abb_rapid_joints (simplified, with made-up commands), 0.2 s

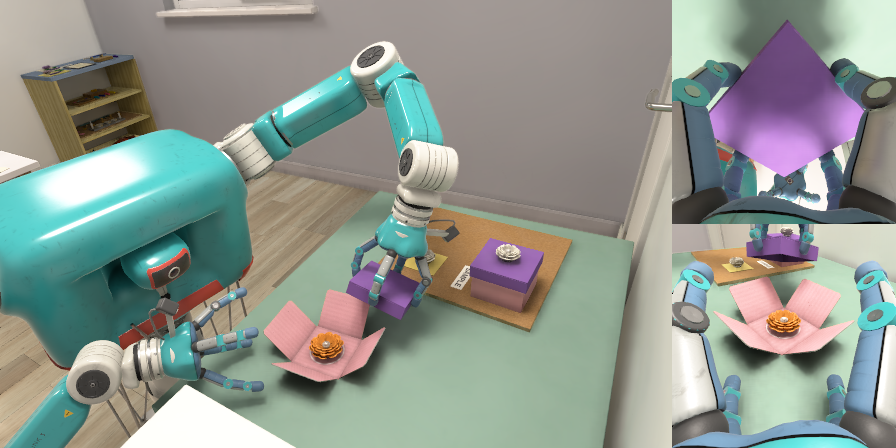R joints 31 31 -42 139 28 -44 149, 368 22 80, 43 89 -12, 64 -40 -66, 126, tips 0 -72 123, 73 0 123, 0 72 123, -73 0 123. L joints 119 71 -111 98 -43 70 52, 465 238 96, -15 -32 -93, 93 26 -24, 93, tips 0 54 124, 50 0 123, 0 -52 123, -52 0 123. Torso joints 269. Base. Camera 858 -199 589, -64 56 -53, 70 71 -10
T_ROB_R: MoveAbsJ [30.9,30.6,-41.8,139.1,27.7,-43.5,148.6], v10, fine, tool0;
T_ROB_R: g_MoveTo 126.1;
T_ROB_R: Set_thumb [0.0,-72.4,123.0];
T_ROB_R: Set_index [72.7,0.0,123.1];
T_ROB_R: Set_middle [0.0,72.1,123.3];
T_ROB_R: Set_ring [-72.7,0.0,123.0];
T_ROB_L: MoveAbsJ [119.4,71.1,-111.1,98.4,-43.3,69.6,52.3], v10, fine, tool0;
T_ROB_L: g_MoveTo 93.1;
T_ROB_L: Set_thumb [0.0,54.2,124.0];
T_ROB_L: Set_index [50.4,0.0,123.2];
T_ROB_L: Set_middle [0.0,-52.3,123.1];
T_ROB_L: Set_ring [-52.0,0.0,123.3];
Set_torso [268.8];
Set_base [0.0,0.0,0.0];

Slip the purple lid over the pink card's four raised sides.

T_ROB_R: MoveAbsJ [28.1,27.7,-41.0,139.1,26.2,-43.9,148.7], v60, fine, tool0;
T_ROB_R: Set_thumb [0.0,-72.6,123.6];
T_ROB_R: Set_middle [0.0,71.8,123.9];
T_ROB_R: Set_ring [-72.7,0.0,122.7];
T_ROB_L: MoveAbsJ [117.8,69.4,-111.0,98.3,-42.9,66.7,53.7], v100, fine, tool0;
T_ROB_L: g_MoveTo 78.5;
T_ROB_L: Set_thumb [0.0,40.6,123.9];
T_ROB_L: Set_index [24.5,-1.0,119.3];
T_ROB_L: Set_middle [0.0,-25.2,120.1];
T_ROB_L: Set_ring [-26.0,-1.0,120.4];
Set_base [-0.2,0.0,0.0];
